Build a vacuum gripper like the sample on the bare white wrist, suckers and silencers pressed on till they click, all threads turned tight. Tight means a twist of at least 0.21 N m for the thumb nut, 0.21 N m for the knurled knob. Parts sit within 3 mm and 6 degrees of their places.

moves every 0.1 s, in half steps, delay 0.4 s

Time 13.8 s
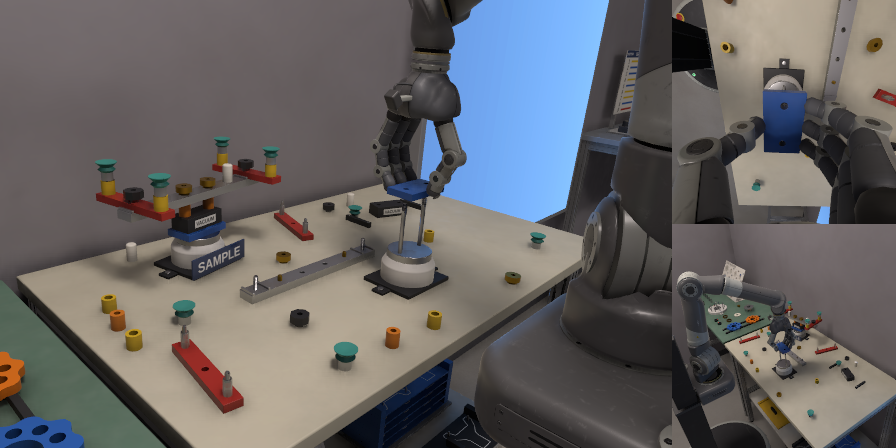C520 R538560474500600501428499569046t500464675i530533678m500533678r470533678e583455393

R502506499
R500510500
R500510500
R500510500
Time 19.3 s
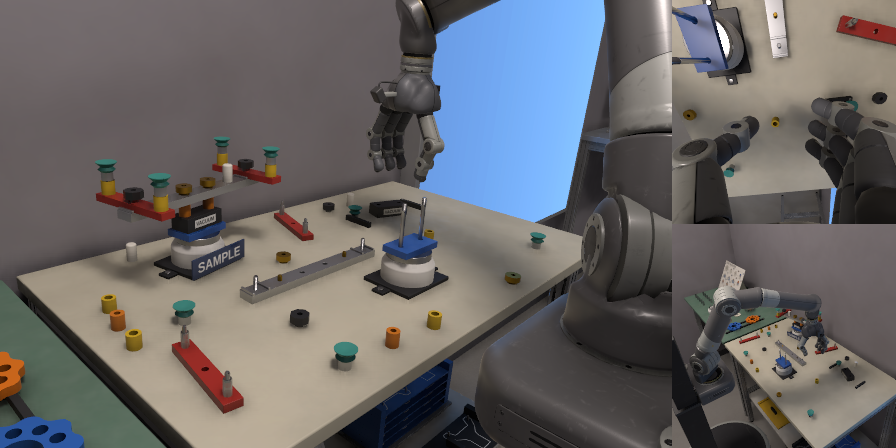C520 R539566521499600500442499582063t500456675i530542678m500542678r470542678e590473442

R500538593504508500500
R497536588503508501500
R498534578503508501500
R500532562503506501500
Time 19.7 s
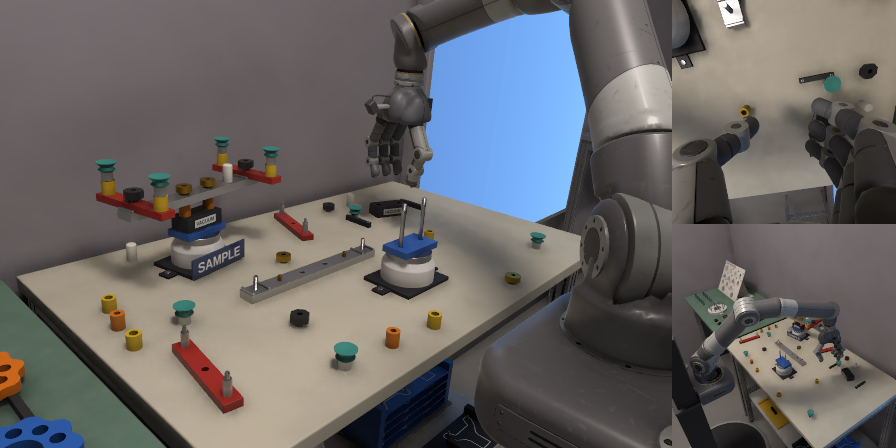C520 R539575545498600501449498586063t500456675i530542678m500542678r470542678e586488459

R499528536
R500526514503502501500
R499514503
R498504501
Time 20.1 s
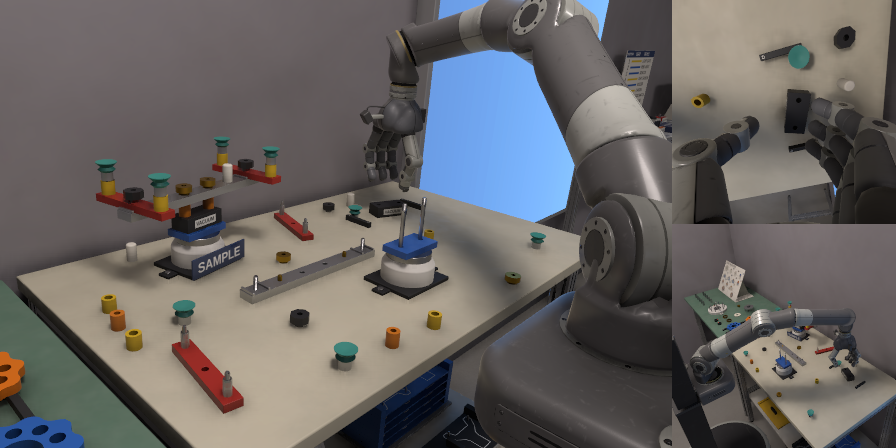C520 R539583562499600501454498589063t500456675i530542678m500542678r470542678e578505470

hold
hold
R500516500t500503500i500496500m500496500r500497500
R500532500t500505500i500497500m500497500
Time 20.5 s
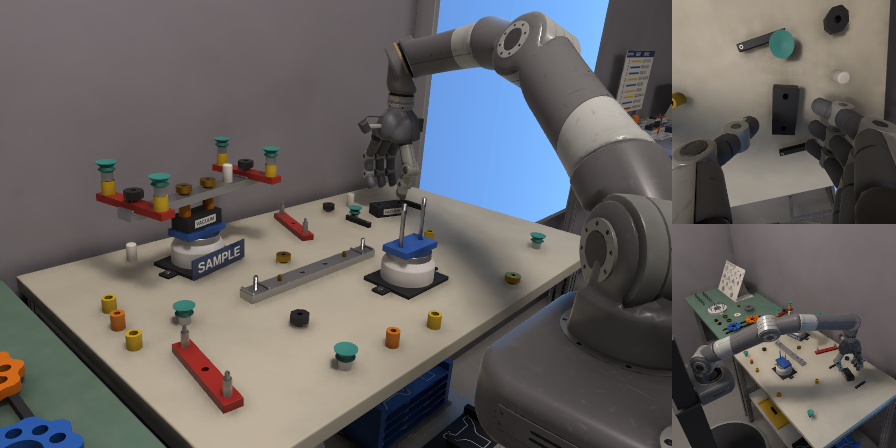C520 R538587564498600502455497589063t500456675i530542678m500542678r470542678e578507472

R500544500t500503500i500497500m500497500e510514508
R498546501t500507499i500496499m500496499r500496499e508516509
R498540501502500499500t500501500i500499500m500499500r500499500e504512507
R500528500
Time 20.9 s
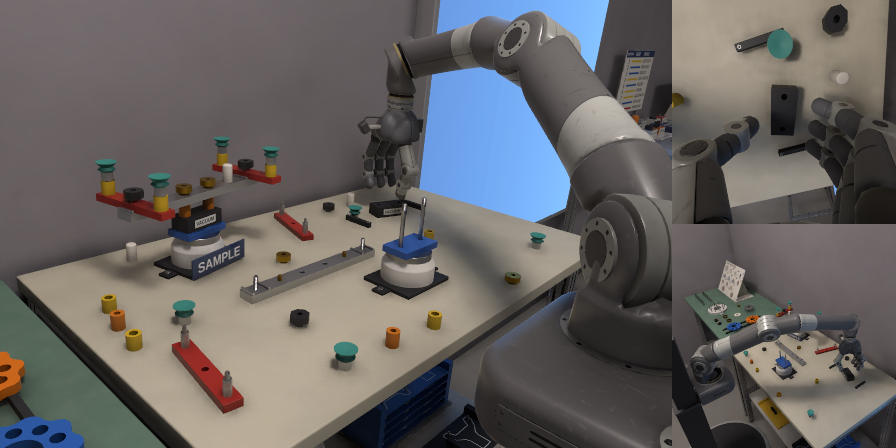C520 R538591564498600503455497589059t500458676i530540678m500540678r470540678e578508472

R500512500
hold
Rt500499500
hold
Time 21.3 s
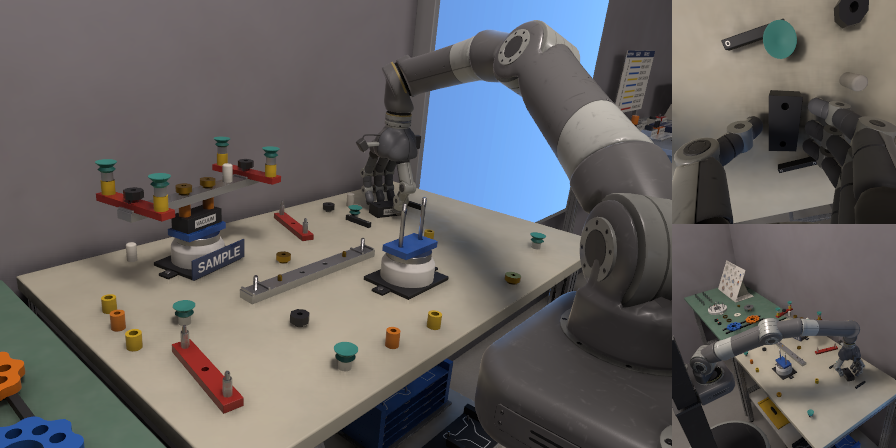C520 R538599564499600503455497589054t500461675i530538678m500538678r470538678e579511474

Rt500503500i500495500m500496500r500496500
Rt500511500i500488500m500488500r500488500
Ri500488500m500488500r500488500
Rt500502500i500499500m500499500r500499500
Rt500507498i500496499m500496499r500497499
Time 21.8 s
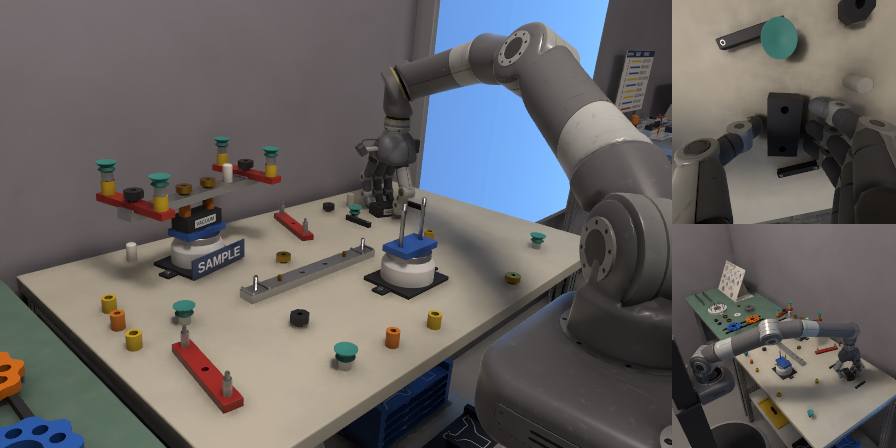C520 R538599564499600503455497589055t500460675i530538678m500538678r470539678e579511474

Rt500514496i500493498m500493498r500494498
R500498500t500520494i500489497m500489497r500489497
R501482497
R502462492500498500500i500489497m500490497
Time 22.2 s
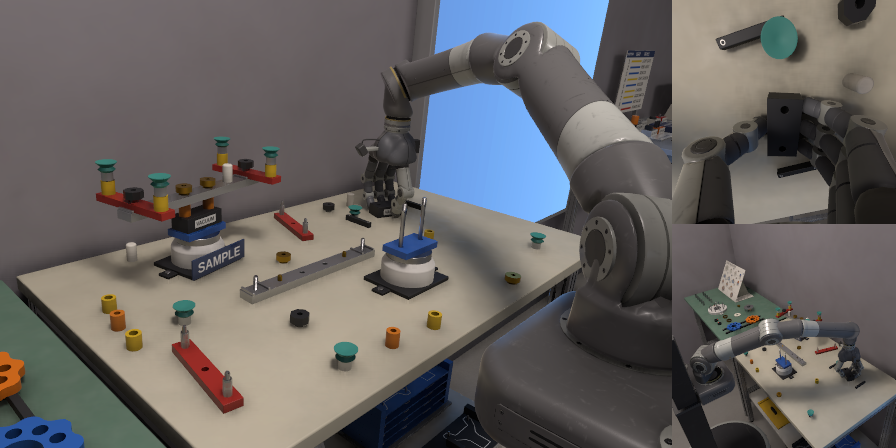C520 R538599564499600503455497589040t500467675i530530678m500530678r470531678e579511474

R502448473500496500500
R500446452500494500500
R499448432500492500500r500490498
R501450416498490501500
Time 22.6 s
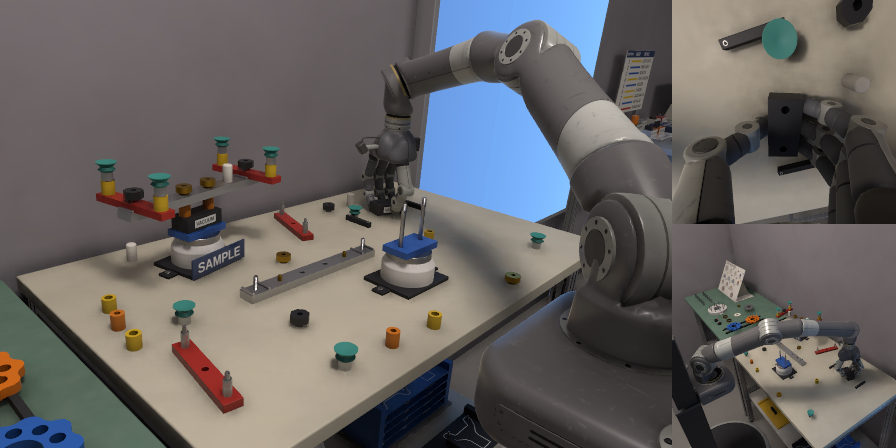C520 R538596563499600503454497589035t500471675i530528678m500528678r470529677e580509473

R503454408498490501500
R501456406499490498500
R500458405497490499500e524436434
R500458405497490499500e523440433
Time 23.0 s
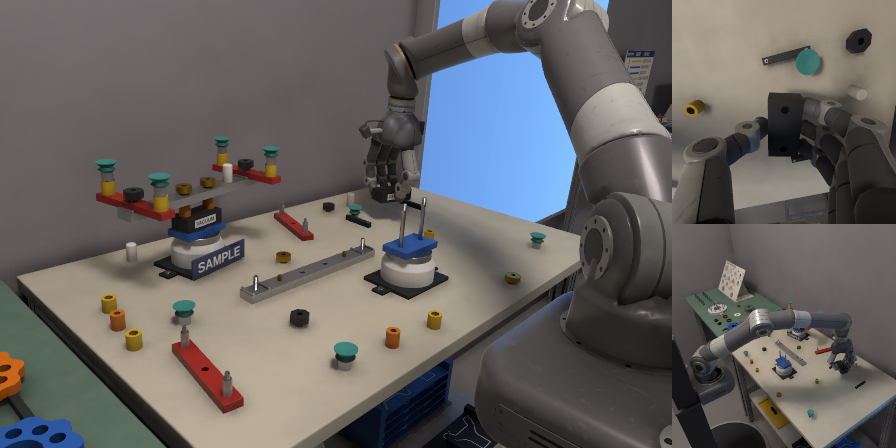C520 R538585549498600504449496586034t500470675i530528678m500528678r470528678e585492462

R503458405497492499500
R500456405497492499500
R499458406497490499500
R500458407497490499500
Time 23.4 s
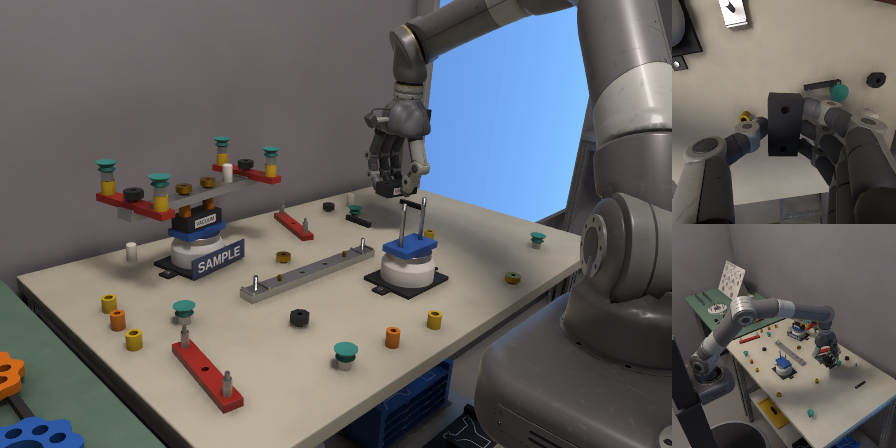C520 R538575528498600504443496582034t500470675i530528678m500528678r470528678e591476447

R501458406497490499500
R500456405497490499500
R499456406498490501500
R499460410498492501500
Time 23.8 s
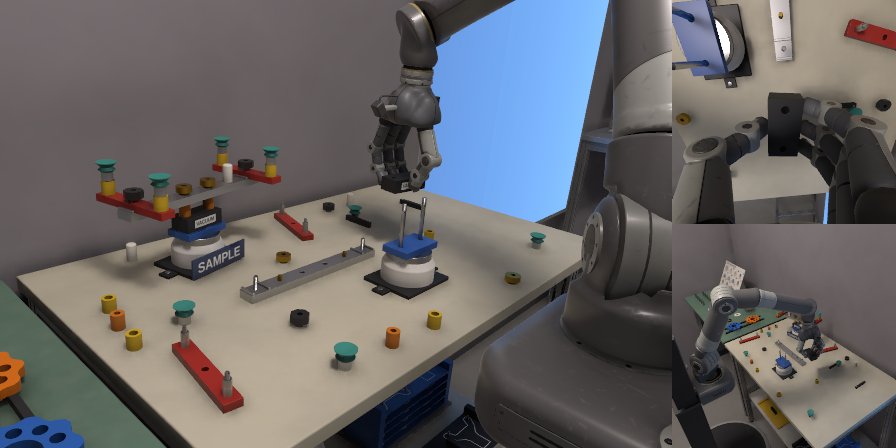C520 R539566507498600504437496578034t500470675i530528678m500528678r470528678e592464428

R499468417497492499500
R499478429497492499500
R500496448497494499500
R499514465497496499500
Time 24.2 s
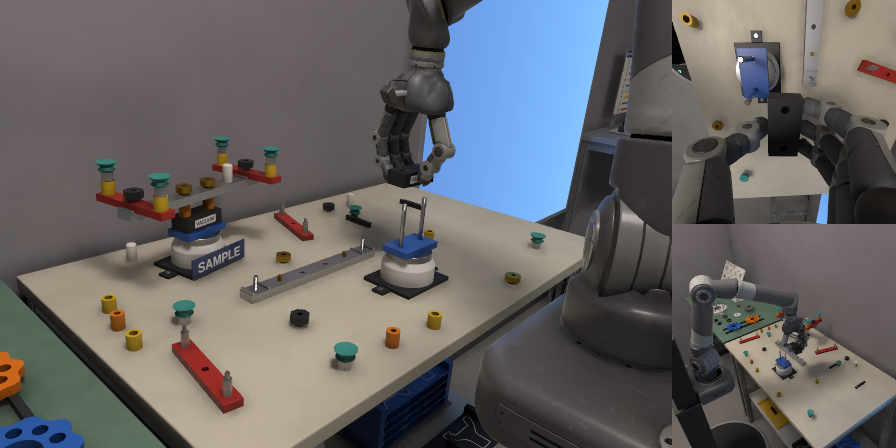C520 R539557484498600504431496573034t500470675i530528678m500528678r470528678e587456403

R499524484
R500524496
R499514498
R500504500
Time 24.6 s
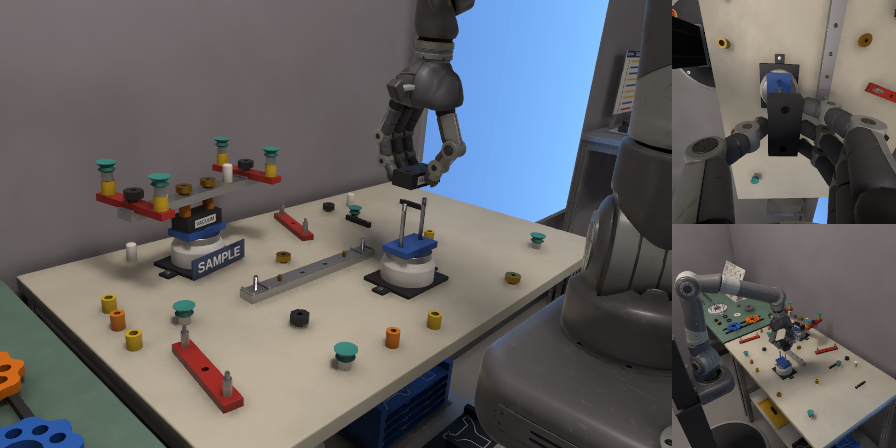C520 R539557474498600503428496570034t500470675i530528678m500528678r470528678e582455389

hold
hold
R500502500
R500506500
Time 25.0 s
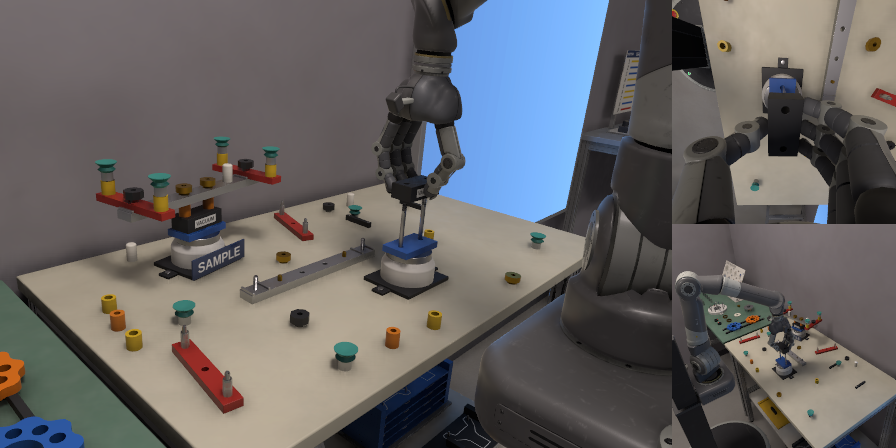C520 R538560474498600503428497570034t500470675i530528678m500528678r470528678e582455390

R502510499
R502512499
R500510500
R500510500
R500506500
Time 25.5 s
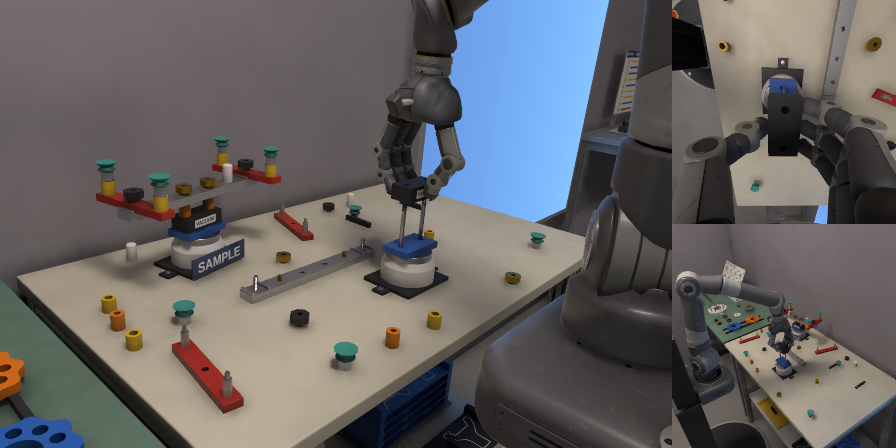C520 R539562474498600502428497570034t500470675i530528678m500528678r470528678e582455391

R500502500501500502500
hold
hold
R500512500
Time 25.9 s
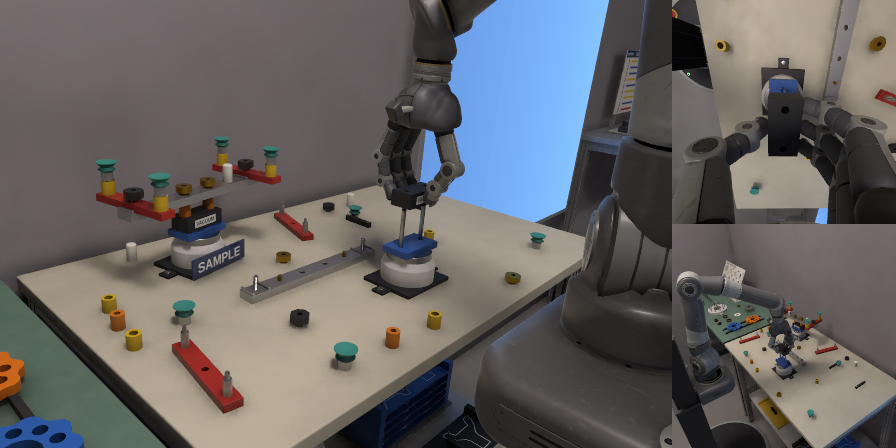C520 R539564474498600502428497570034t500470675i530528678m500528678r470528678e583455392

R500524500
R500530500
R500528500
R500528500
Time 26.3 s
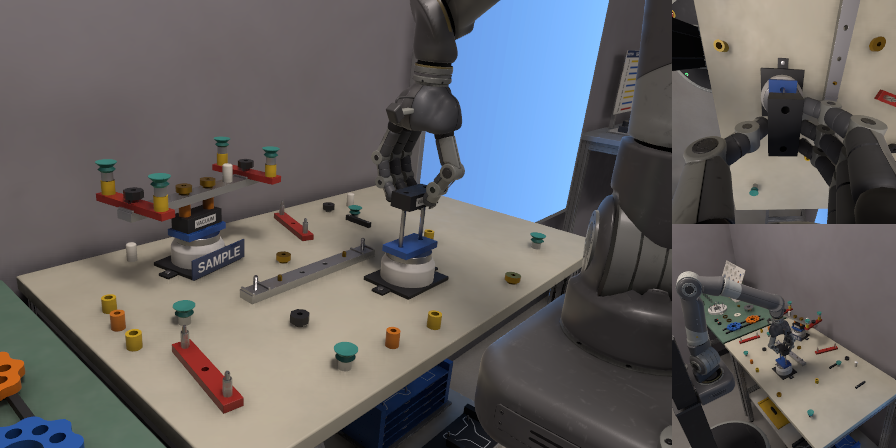C520 R539564474497600503428496570034t500470675i530528678m500528678r470528678e583455392

R499528498
R500528500
R500528500
R500528500
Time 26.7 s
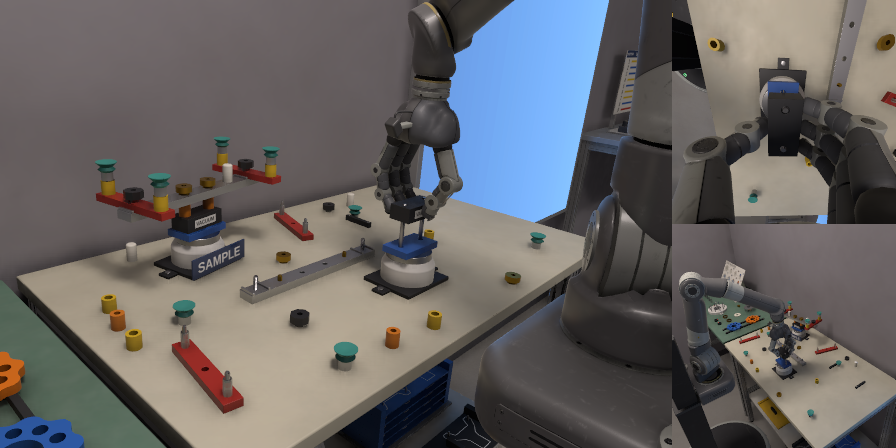C520 R539571474498600503428496570034t500470675i530528678m500528678r470528678e584455397

R500526500
R500520500
R500510500
R500504500
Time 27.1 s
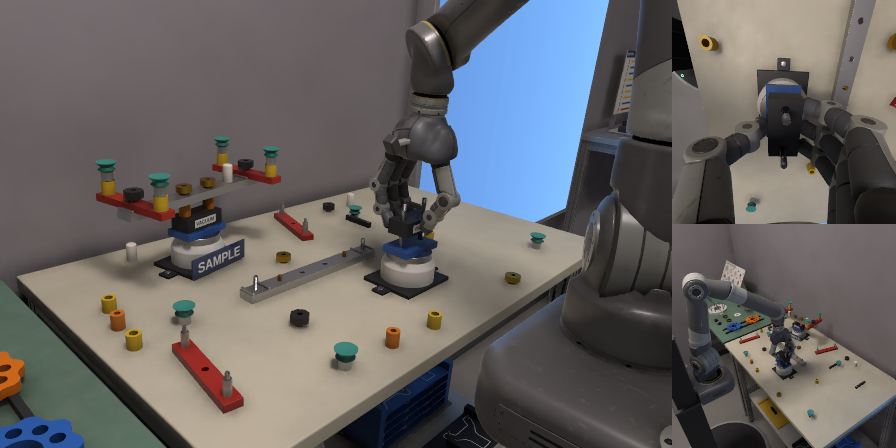C520 R539577474498600503428496570034t500470675i530528678m500528678r470528678e586456402

hold
hold
hold
Rt500509498i500495499m500495499r500495499
